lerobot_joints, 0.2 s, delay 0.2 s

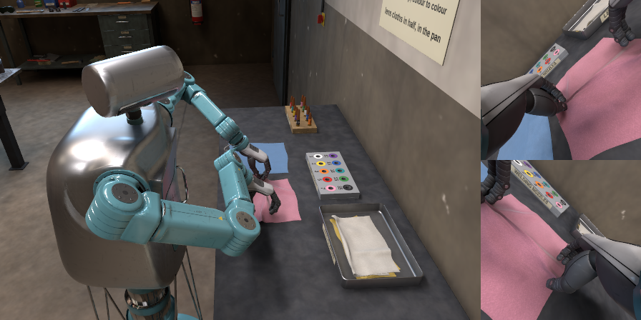R joints 64 -13 -88 90 20 -102 92, 390 146 36, 0 0 -100, 100 0 0, 45, tips 15 17 125, 21 77 126, 4 77 125. L joints 65 86 -88 135 30 -52 71, 387 335 40, 0 0 -100, -100 0 0, 0, tips 16 -53 122, 21 -68 124, 4 -62 125. Torso joints 313. Base. Camera 315 -850 846, 1 85 -52, 100 -2 -3
{"right_j1.pos": 64.0, "right_j2.pos": -12.5, "right_j3.pos": -88.0, "right_j4.pos": 89.6, "right_j5.pos": 20.1, "right_j6.pos": -102.1, "right_j7.pos": 92.0, "right_grip.pos": 47, "right_thumb_x.pos": 15.3, "right_thumb_y.pos": 17.2, "right_thumb_z.pos": 124.8, "right_index_x.pos": 20.7, "right_index_y.pos": 77.4, "right_index_z.pos": 126.0, "right_middle_x.pos": 3.9, "right_middle_y.pos": 77.5, "right_middle_z.pos": 125.5, "left_j1.pos": 65.0, "left_j2.pos": 86.5, "left_j3.pos": -88.0, "left_j4.pos": 134.8, "left_j5.pos": 29.9, "left_j6.pos": -52.2, "left_j7.pos": 70.6, "left_grip.pos": 0, "left_thumb_x.pos": 16.4, "left_thumb_y.pos": -53.0, "left_thumb_z.pos": 121.9, "left_index_x.pos": 20.9, "left_index_y.pos": -68.3, "left_index_z.pos": 124.4, "left_middle_x.pos": 3.8, "left_middle_y.pos": -62.3, "left_middle_z.pos": 124.7, "t1.pos": 313.4, "forward.pos": 0.0, "left.pos": 0.0, "turn_left.pos": 0.0}

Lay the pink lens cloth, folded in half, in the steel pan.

{"right_j1.pos": 63.5, "right_j2.pos": -12.3, "right_j3.pos": -88.5, "right_j4.pos": 89.2, "right_j5.pos": 19.5, "right_j6.pos": -101.4, "right_j7.pos": 92.2, "right_grip.pos": 48, "right_thumb_x.pos": 15.5, "right_thumb_y.pos": 16.8, "right_thumb_z.pos": 124.8, "right_index_x.pos": 20.6, "right_index_y.pos": 77.5, "right_index_z.pos": 125.9, "right_middle_x.pos": 4.0, "right_middle_y.pos": 77.0, "right_middle_z.pos": 125.4, "left_j1.pos": 65.0, "left_j2.pos": 86.5, "left_j3.pos": -88.0, "left_j4.pos": 134.8, "left_j5.pos": 29.9, "left_j6.pos": -52.2, "left_j7.pos": 70.6, "left_grip.pos": 0, "left_thumb_x.pos": 15.7, "left_thumb_y.pos": -56.0, "left_thumb_z.pos": 120.4, "left_index_x.pos": 20.9, "left_index_y.pos": -67.0, "left_index_z.pos": 124.1, "left_middle_x.pos": 4.0, "left_middle_y.pos": -60.2, "left_middle_z.pos": 123.9, "t1.pos": 313.4, "forward.pos": 0.0, "left.pos": 0.1, "turn_left.pos": 0.0}
